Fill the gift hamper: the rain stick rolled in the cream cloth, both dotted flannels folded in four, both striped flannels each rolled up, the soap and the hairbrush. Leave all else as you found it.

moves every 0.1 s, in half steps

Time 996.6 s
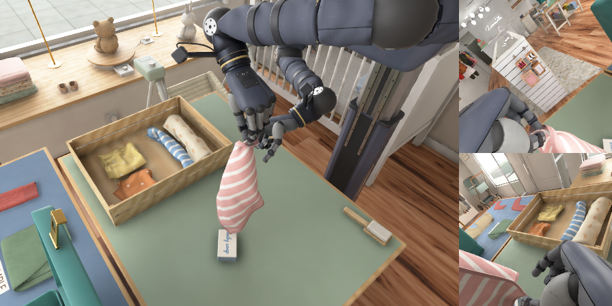C547 R521655391463550421415517550018t515524624i515570626m506544574r490541566l479539560e550640493 L510616366511598482451521584000t515460623i516444624m507455564r490457557l478458552e559549361

hold
hold
hold
hold
hold
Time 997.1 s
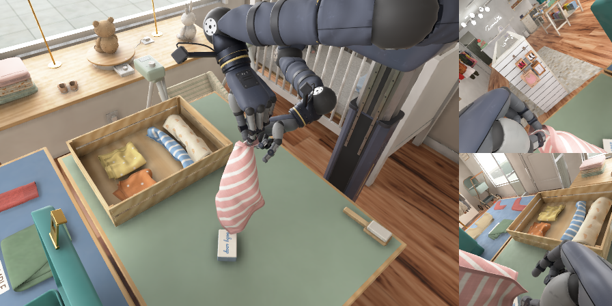C547 R521655391463550421415517550018t515524624i515570626m506544574r490541566l479539560e550640493 L510616366511598482451521584000t515460623i516444624m507455564r490457557l478458552e559549361

hold
hold
hold
hold
R499502496t500502500i500498500
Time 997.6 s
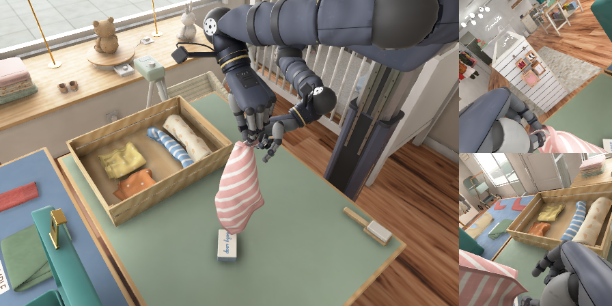C547 R521655391463550421415517550018t515524624i515570626m506544574r490541566l479539560e550640493 L510616366511598482451521584000t515460623i516444624m507455564r490457557l478458552e559549361

R495506491
R490510484
R487512480
R486514475e488502476
R484516475
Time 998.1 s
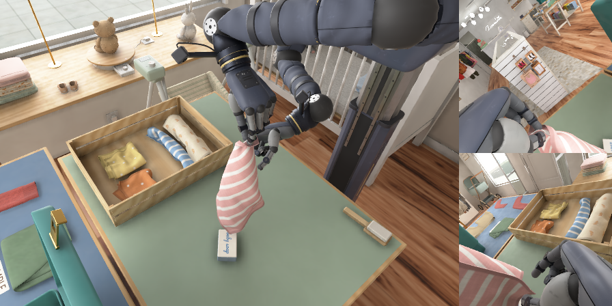C547 R518657387463550421415517550016t515525624i515568626m506544574r490541566l479539560e549641490 L510616366511598482451521584000t515460623i516444624m507455564r490457557l478458552e559549361

R485516477
R487512480
R491510482
R492506487
hold
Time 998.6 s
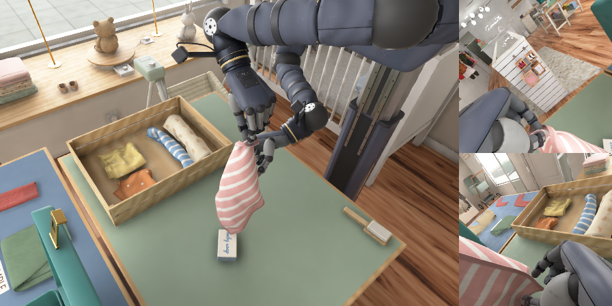C547 R515660381463550421415517550016t515525624i515568626m506544574r490541566l479539560e548641485 L510616366511598482451521584000t515460623i516444624m507455564r490457557l478458552e559549361

R498502500
hold
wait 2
Rt500505500i500494500
hold
Rt500505500i501493500
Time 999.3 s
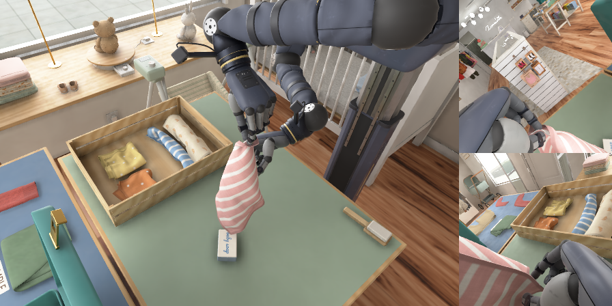C547 R515661381463550421415517550010t515529624i515564626m506544574r490541566l479539560e548641485 L510616366511598482451521584000t515460623i516444624m507455564r490457557l478458552e559549361

Rt500504500i501493500
Rt500504500i501493500
Rt500504500i501493500
Rt500505500i501493499
Rt499505500i500494499
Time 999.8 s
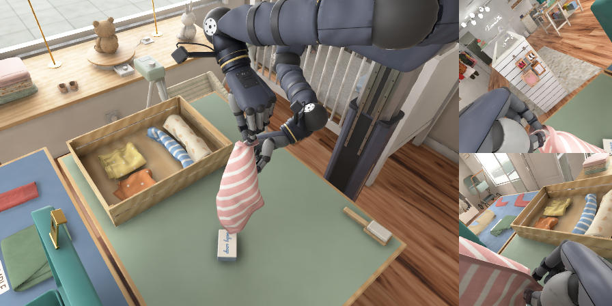C547 R515661381463550421415517550000t515535625i517554626m506544574r490541566l479539560e548641485 L510616366511598482451521584000t515460623i516444624m507455564r490457557l478458552e559549361

Rt500505500
Rt500505500i501496499
Rt500506500i501495499
Rt500508499
Rt500508499
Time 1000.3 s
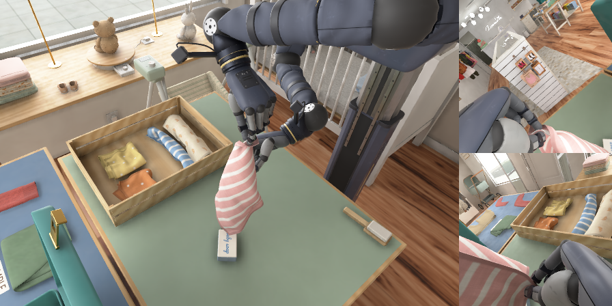C547 R515661381463550421415517550000t515538626i517552626m506544574r490541566l479539560e548641485 L510616366511598482451521584000t515460623i516444624m507455564r490457557l478458552e559549361

Rt500508497i500494498
Rt501513495i502489496m500500497r500500498l500500498
Rt502518493i503483494r500500497l501500497
Rt502520493i503484493m500500497r500500497
Ri502484493m500500497r500500497l501501497
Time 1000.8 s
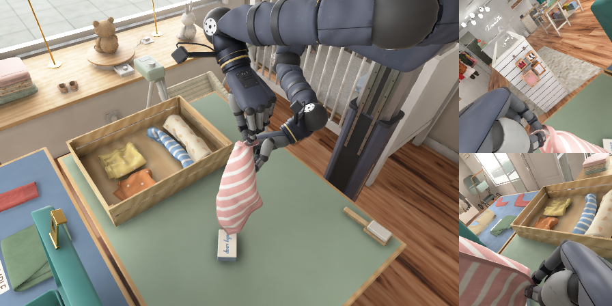C547 R515661381463550421415517550000t515539625i517551625m506544571r490540563l479539557e548641485 L510616366511598482451521584000t515460623i516444624m507455564r490457557l478458552e559549361

Ri503483493m500500497r500500497
Rm500500497r500500497l500500498
Rm500500497r500500497l500500498
Rm500500497l500500498
Rm500500497r500501497l500501498
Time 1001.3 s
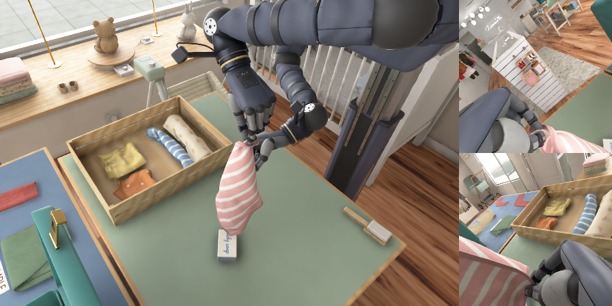C547 R515661381463550421415517550000t516540625i518551626m506544567r490540559l479540553e548641485 L510616366511598482451521584000t515460623i516444624m507455564r490457557l478458552e559549361

Rm500500497l500501498
hold
Rm500501498r499501499l500501499
Rr499501499
hold
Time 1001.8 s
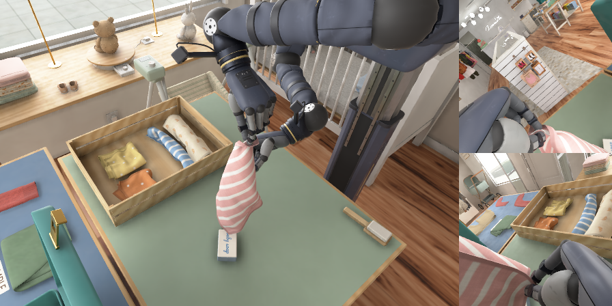C547 R515661381463550421415517550000t516540625i518551626m506545563r490542557l478542551e548641485 L510616366511598482451521584000t515460623i516444624m507455564r490457557l478458552e559549361

Rr500501499
hold
hold
hold
hold
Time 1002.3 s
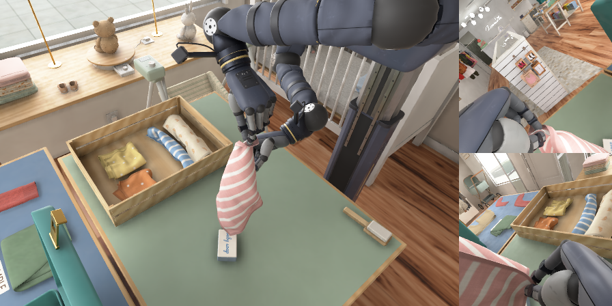C547 R515661381463550421415517550000t516540625i518551626m506545563r490543556l478542551e548641485 L510616366511598482451521584000t515460623i516444624m507455564r490457557l478458552e559549361

hold
hold
hold
R500500502497498504500 L502500500500502500500
R499498504495494507500t501522492i502480491 L502500498502504500500t501496499i501505499
R497498508492488513500t502523491i503479490 L505500497502506500500m500500499r500500499l501500500
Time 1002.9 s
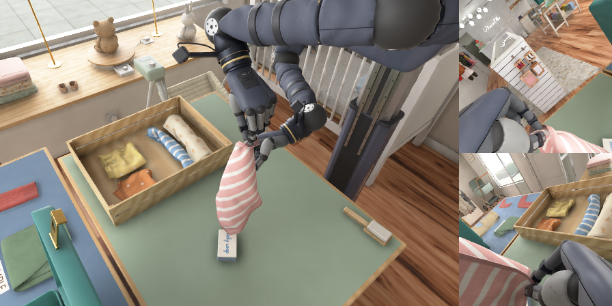C547 R515660382464546419413515547000t516540625i518551626m506545563r490543556l478542551e547641486 L511616366510598483452520586000t515460624i516444624m507455564r490457557l478458552e560549361

R494498509487484516500 L505500497502506500500e507506485
R492498511487482520500 L505500497502508500500t501494498i501505498e509508481
R492498511486480522500t502523491 L505502497502508500500i501506498e507506485
R492496509487476520500 L507502497502508500500e509506483
R492496511489476520500 L507502495502510500500e509508481
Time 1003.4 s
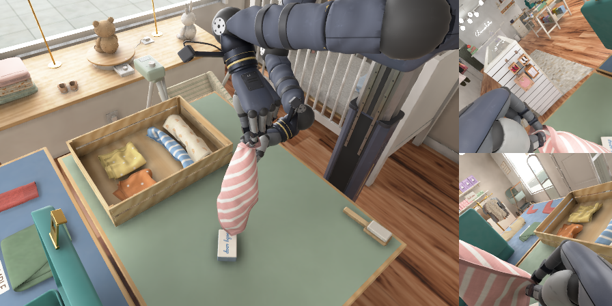C547 R513659384473530408404503529000t514541625i517551626m506545563r490543556l478542551e539638497 L512616365509598484458518589000t515460624i517444624m507455563r490457557l478458552e562550356

R492494511491476519500 L507502495502510500500
R492494511491476519500 L507500495502508500500
R490494511493474517500 L505500495502508500500e509504485
R490494511495472517500 L505502495502508500500e511510482
R489494508497472518500 L507504495502508500500e509514483
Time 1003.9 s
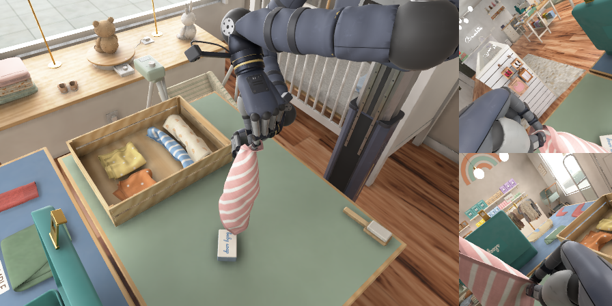C547 R511657386491521403401488506000t514541625i517552626m506545563r490543556l478542551e528632505 L514616364507599485466516592000t516460624i517445624m507455563r490457557l478458552e564552352

R490494509499472518500 L507504495502508500500
R489492508501472518500 L507504497502510500500
R489490508503470517500 L507502497502510500500e508488491
R490490509505470517500 L507502495502508498500
R490490511505470517500 L507504495502508498500t500494498
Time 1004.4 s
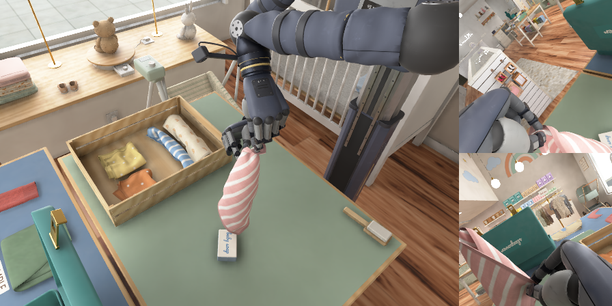C547 R509655388512523403405474482000t514541625i517552626m506545563r490543556l478542551e516624511 L515617363506599486473515595000t516460624i517445624m507455563r490457557l478458552e567551349

R489488508506472515500 L507504495502508500500
R489488506506472513500e454456509 L507504495502508500500
R491486507508472513500 L507504495502510500500
R489488508512472516500 L509506495502510500500
R489486508514472516500 L509506495502510500500
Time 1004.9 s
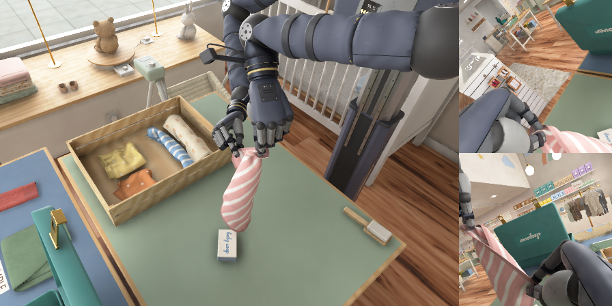C547 R507653391534534412419463454000t514542625i517552626m506545563r490543556l478542551e505613514 L517619362505599488482513597000t516460624i517445624m507455563r490457557l478458552e569551345

R489484506514474516500 L509506495502510500500
R491484507516474515500 L507508495502510500500
R491484507518476515500 L509508495504510501500
R489482506519478517500 L509508497504510501500
R491480507519480517500 L509508495502510500500
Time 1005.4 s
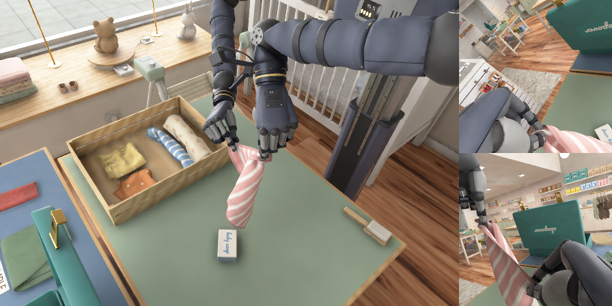C547 R505649393545553428437461433000t513542625i516552626m506545563r490543556l478542551e496601515 L519621361503599490491510599000t516460624i517445624m507455563r490457557l478458552e572551342

R491478507522482516500 L509510495502512500500
R493480507524482516500 L509510497504512501500
R493478505523484518500 L509510497504512501500
R493476505523486518500 L509512497504512501500
R493476505525490520500 L509512497502512500500
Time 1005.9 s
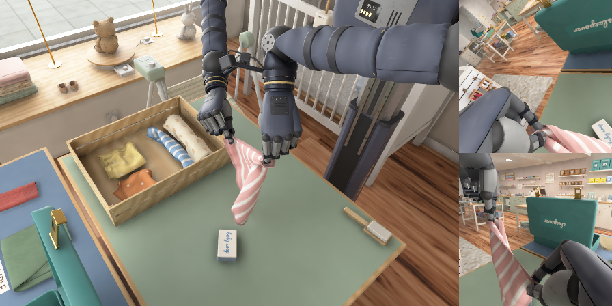C547 R502644396543573448453469417000t513542625i516552626m506545563r490543556l478542551e490589515 L521624360502600493502507600000t516460624i517445624m507455563r490457557l478458552e576551338

R495476505525494520500 L509512497502514500500
R497478506527500521500 L510512500504514499500e512496490
R495476503527504523500 L508512501504514501500
R495478503524508524500 L508512499504514501500
R495478503523510522500 L508514499504516501500
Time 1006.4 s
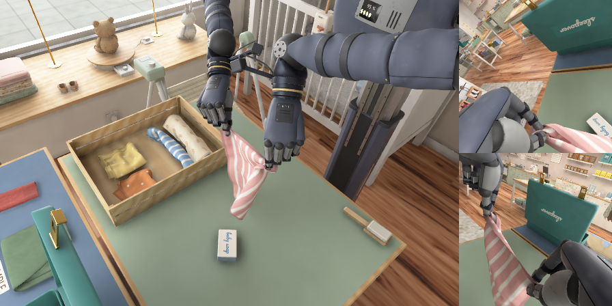C547 R500639398525591466456479412000t513542625i516553626m506545563r490543556l478542551e492592516 L523627360501600495515504599000t516460624i517445624m507455563r490457557l478458552e579551335

R495480503521512520500 L506512501504514501500
R497480504517514519500 L506510503504514501500
R497480504515518519500 L504510503504514501500
R497482504511522518500 L506510503502514500500
R500484502509524518500 L504510503502514500500
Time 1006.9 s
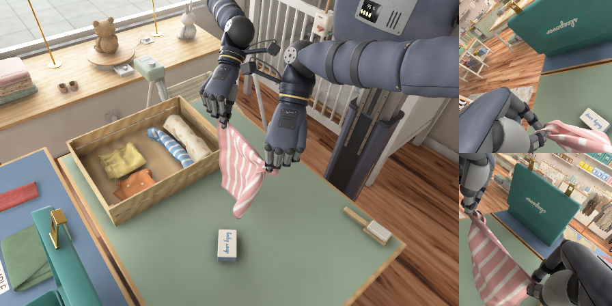C547 R498634399505597476446482418000t513542625i516553626m506545563r490543556l478542551e491595510 L524630361500600498528502596000t516460624i517445624m507455563r490457557l478458552e582552332

R502488502508524515500 L504508503502512500500
R500490502504520513500 L502506500502508500500
R500492502501516508500 L502504500502506500500
R500496500501508504500
hold
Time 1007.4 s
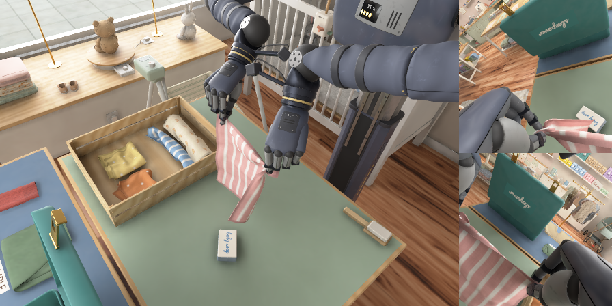C547 R498632399493598479436479426000t513542625i516553626m506545563r490543556l478542551e491600505 L525632361500600500534500594000t516460624i517444624m507455563r490457557l478458552e584552331

hold
R502500500500500500500
hold
hold
R500500500
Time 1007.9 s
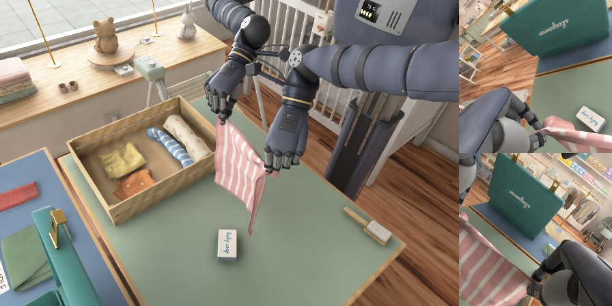C547 R498632399493598479436480426000t513542625i516553626m506545563r490543556l478542551e491600505 L525632361500600500534500594000t516460624i517444624m507455563r490457557l478458552e584552331

hold
hold
hold
hold
hold
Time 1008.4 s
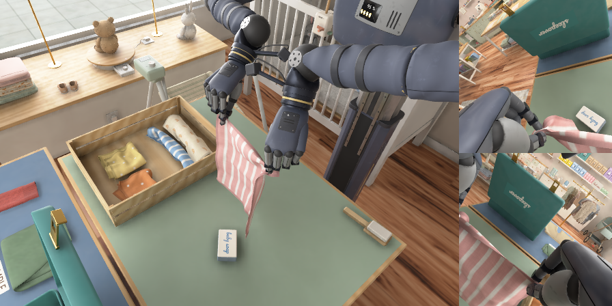C547 R498632399493598479436480426000t513542625i516553626m506545563r490543556l478542551e491600505 L525632361500600500534500594000t516460624i517444624m507455563r490457557l478458552e584552331

hold
hold
hold
hold
hold
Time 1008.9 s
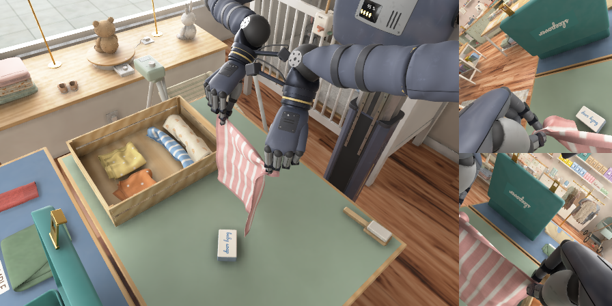C547 R498632399493598479436480426000t513542625i516553626m506545563r490543556l478542551e491600505 L525632361500600500534500594000t516460624i517444624m507455563r490457557l478458552e584552331

hold
hold
hold
hold
hold
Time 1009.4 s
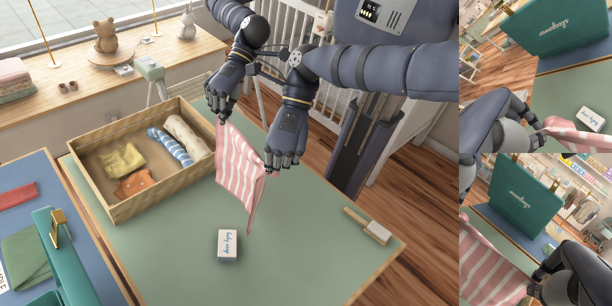C547 R498632399493598479436480426000t513542625i516553626m506545563r490543556l478542551e491600505 L525632361500600500534500594000t516460624i517444624m507455563r490457557l478458552e584552331

hold
hold
hold
hold
hold
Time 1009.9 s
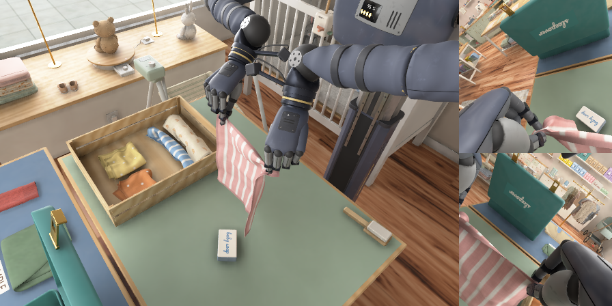C547 R498632399493598479436480426000t513542625i516553626m506545563r490543556l478542551e491600505 L525632361500600500534500594000t516460624i517444624m507455563r490457557l478458552e584552331

hold
hold
hold
hold
hold
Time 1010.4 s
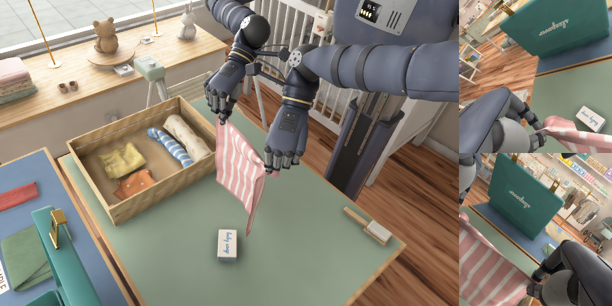C547 R498632399493598479436480426000t513542625i516553626m506545563r490543556l478542551e491600505 L525632361500600500534500594000t516460624i517444624m507455563r490457557l478458552e584552331

hold
hold
hold
hold
hold
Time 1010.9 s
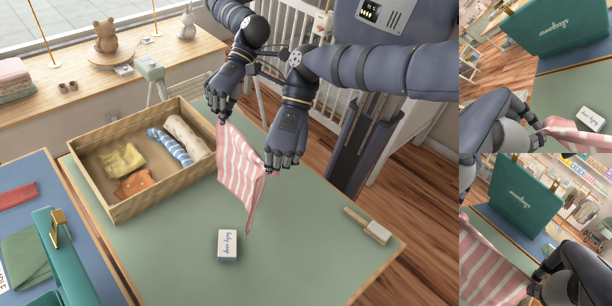C547 R498632399493598479436480426000t513542625i516553626m506545563r490543556l478542551e491600505 L525632361500600500534500594000t516460624i517444624m507455563r490457557l478458552e584552331

hold
R505502505 L506504503
R511504508 L511506508
R516506513 L518510513
R522508516 L522512516e498504502
R523510518 L526514516e498506502
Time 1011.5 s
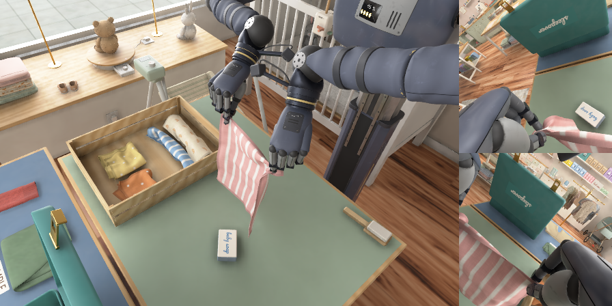C547 R501633402493598479436479426000t513542625i516553626m506545563r490543556l478542551e492601506 L528634363500600500534500594000t516460624i517444624m507455563r490457557l478458552e584554331

R525512518 L526516516e495506503
R524512516500502500500 L526518516
R524512516 L522516516
R522512514 L520516513
R520512513 L520518513
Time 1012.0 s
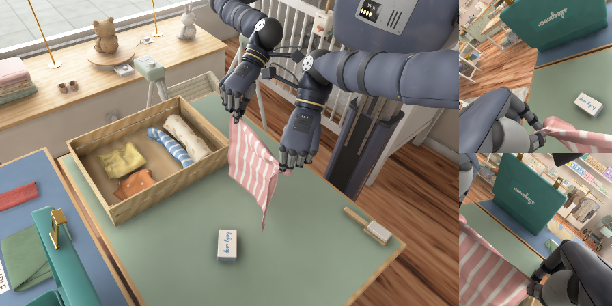C547 R507636406493597479436479426000t513542625i516553626m506545563r490543556l478542551e495602509 L534638368500600500534501594000t516460624i517444624m507455563r490457557l478458552e583556331

R516512511 L518518513
R514514510 L516516511
R516514511 L514516510
R516512511 L514516510
R513512510 L513516508
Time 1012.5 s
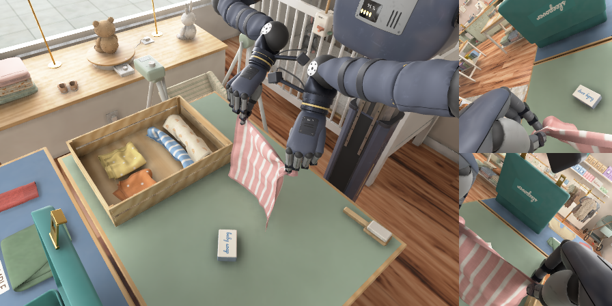C547 R512640409493597479436479426000t513542625i516553626m506545563r490543556l478542551e497604512 L538642371500600500534500594000t516460624i517444624m507455563r490457557l478458552e582560332

R511514508e501500506 L513516508
R509514506 L509516506
R506514503 L506516503
R498516500 L498516500
R494516497 L494516497e495502503
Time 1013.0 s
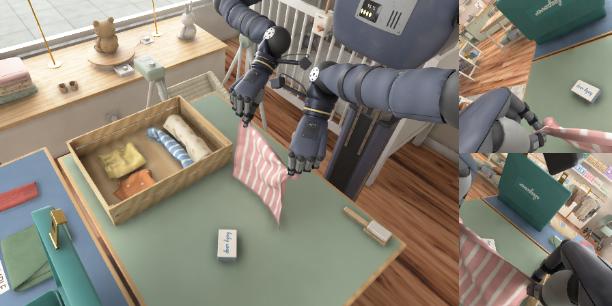C547 R513643410493597479436479426000t513542625i516553626m506545563r490543556l478542551e498605513 L540646372500600500534500594000t516460624i517444624m507455563r490457557l478458552e582563333

R489516492 L489518492
R486518490 L486516490
R484518489 L484516487
R484516487 L484514487
R484512487 L484514487
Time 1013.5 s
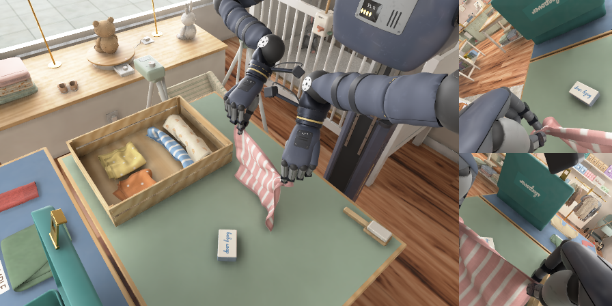C547 R509648408493598479436480426000t513542625i516553626m506545563r490543556l478542551e498606512 L536651369500600500534500594000t516460624i517444624m507455563r490457557l478458552e581565333

R482512487 L482512487
R480512489 L482512487
R480510487 L482512487
R480510487498500500500 L482510487
R482508487 L480508487
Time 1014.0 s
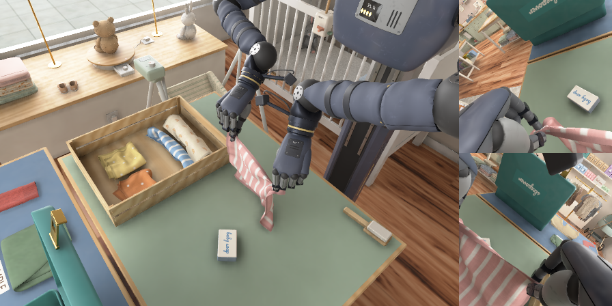C547 R505651404493597479436479426000t513542625i516553626m506545563r490543556l478542551e498606510 L532654366500600500534500594000t516460624i517444624m507455563r490457557l478458552e581567333

R482506487 L480506487
R484504487 L484506489e495498503
R486504490 L486504490e495496503
R487504492 L487502490
R489502494 L489502494
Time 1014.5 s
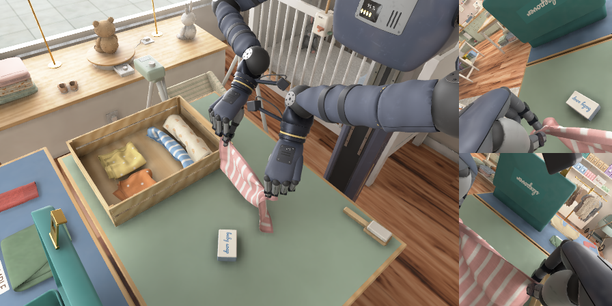C547 R500653401493597478436479426000t513542625i516553626m506545563r490543556l478542551e497606508 L527656362500600500534500594000t516460624i517444624m507455563r490457557l478458552e580567334

R493502495 L492502497
R496500497
hold
hold
hold
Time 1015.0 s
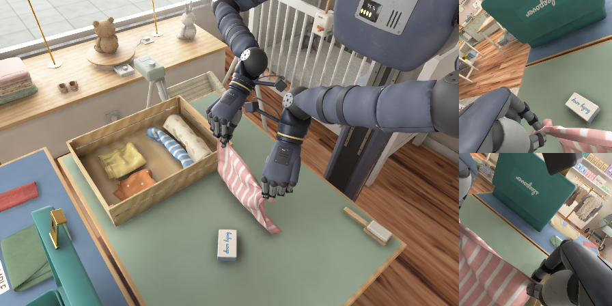C547 R499653400493597478436479426000t513542625i516553626m506545563r490543556l478542551e497606508 L526656362500600500534500594000t516460624i517444624m507455563r490457557l478458552e580567334

hold
hold
hold
hold
R503500496 L503500496
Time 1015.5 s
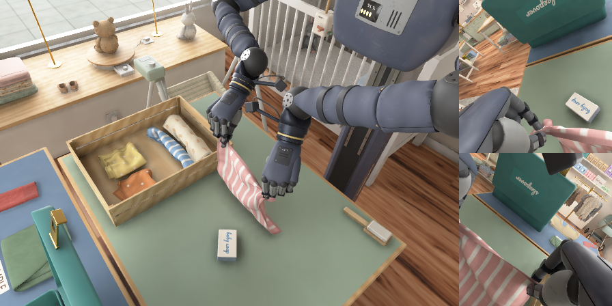C547 R499653400493597478436479426000t513542625i516553626m506545563r490543556l478542551e497606508 L526656362500600500534500594000t516460624i517444624m507455563r490457557l478458552e580567334

R505500493 L506500491
R510500487 L510500487
R512500486 L512500486
R512500486 L512500486
R510500489 L510500489
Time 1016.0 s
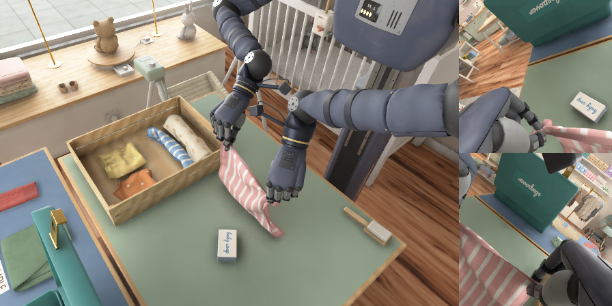C547 R502653397493597478436479426000t513542625i516553626m506545563r490543556l478542551e498609505 L529656359500600500534500594000t516460624i517444624m507455563r490457557l478458552e583566332

R509502495e497502491 L509502497
R508504503 L508504501500500498500
R511506508502500498500 L511508506
R514510510 L514510510502500498500
R518514511503500496500 L518512513503500496500e498502502
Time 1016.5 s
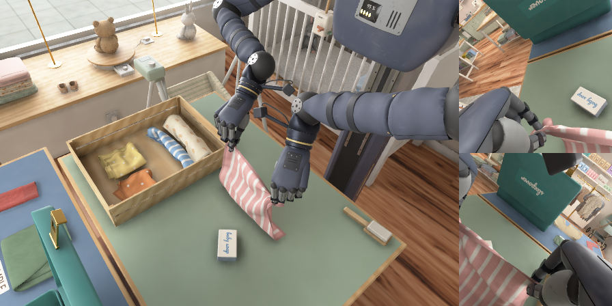C547 R505655398494598479436480426000t513542625i516553626m506545563r490543556l478542551e498609504 L532658360501600501534499594000t516460624i517444624m507455563r490457557l478458552e584568331

R520514513503500496500 L520512513503500496500
R520514515503500496500 L520512515503500496500
R520516515503500496500 L520514515503500496500
R522518516503500494500 L520516515503500494500
R521520518503500494500 L521520518503500494500
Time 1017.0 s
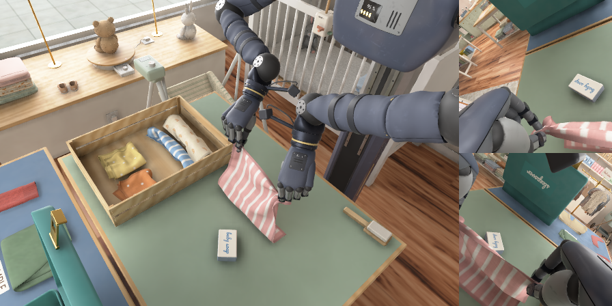C547 R510659402498598481435484425000t513542625i516553626m506545563r490543556l478542551e500611506 L536661364505600503534496594000t516460624i517444624m507455563r490457557l478458552e584570332

R523522518503500494500 L523520518505500495500
R523522518505500495500 L525520520505500495500
R525524520 L525522520503500494500e497516506
R525524520503500496500 L523524518503500496500e497518508
R525526520503500494500 L523526518503500496500e506528503
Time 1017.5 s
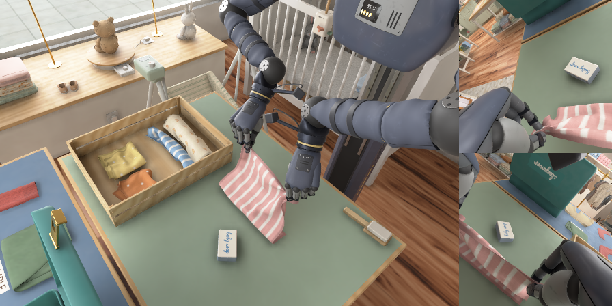C547 R517665408502599485435490425000t513542625i516553626m506545563r490543556l478542551e503612510 L543668369509599506533491594000t516460624i517444624m507455563r490457557l478458552e584574333

R525528518503500494500 L525528520503500494500e514542500
R527532519505500495500 L527528521503500494500
R527532519 L527528519503500496500
R525532520503500496500e511504508 L527528519505500497500
R527530521503500494500e509504508 L527530521505500497500
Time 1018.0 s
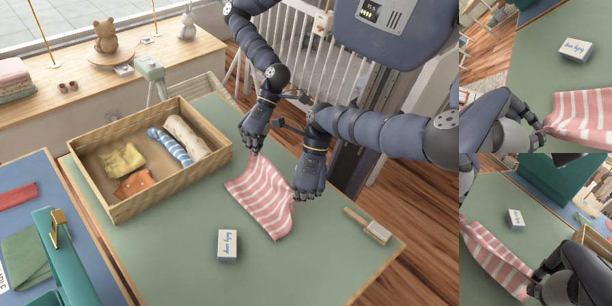C547 R523673413506599487434494425000t513542625i516553626m506545563r490543556l478542551e506614512 L550675374513599509533487593000t516460624i517445624m507455563r490457557l478458552e586583334

R525530520503500494500e511506508 L527530521503500496500e511536506
R527532521503500494500e515508509 L527530521503500494500e519546505
R527532521505500497500e515508509 L527528519503500494500e517540507
R529532519505500497500e515508507 L527530519503500494500
R527530519503500494500e513508506 L525530520503500496500
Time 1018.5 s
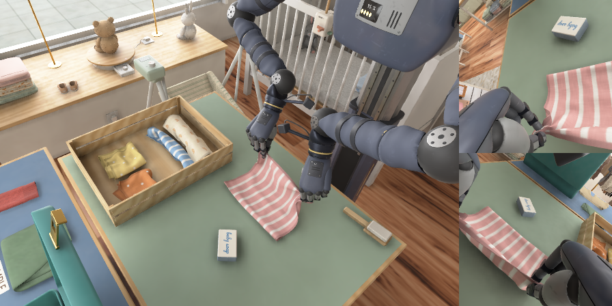C547 R531682419510599491434500425000t513542625i516553626m506545563r490543556l478542551e510616514 L558684380518598512532482593000t516460624i517445624m507455563r490457557l478458552e589592336

R525530520503500494500e513508508 L525528520503500496500
R521528518503500496500e513508506 L525526518503500496500e517532507
R522526516503500496500e513506506 L522524516503500496500e527538507
R522524516e513506506 L522524514
R522524516502500498500e511506506 L520522513502500498500
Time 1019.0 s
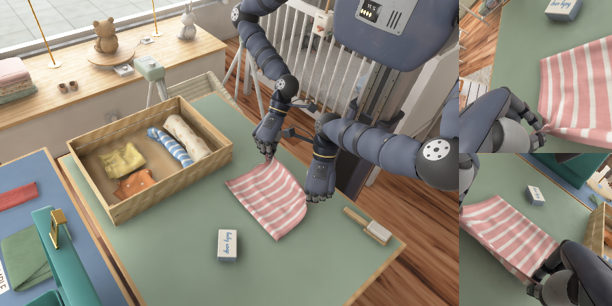C547 R536689423514599493434504425000t513542625i516553626m506545563r490543556l478542551e513618516 L564690385521597514532480593000t516460624i517445624m507455563r490457557l478458552e593600338

R520522513 L520520515502500498500
R518520513500500498500 L518520515502500498500
R516520513501500496500 L516518513
R513516510 L513514510500500498500
R509510506 L511510508
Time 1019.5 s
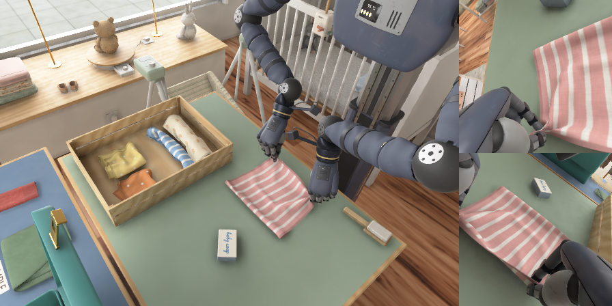C547 R541694427516599494435506425000t513542625i516553626m506545563r490543556l478542551e516620518 L568695388522596515531478592000t516460624i517445624m507455563r490457557l478458552e594604340

R508508503 L507508505
hold
R502502502
hold
R500500500
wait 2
R504502503 L504504501
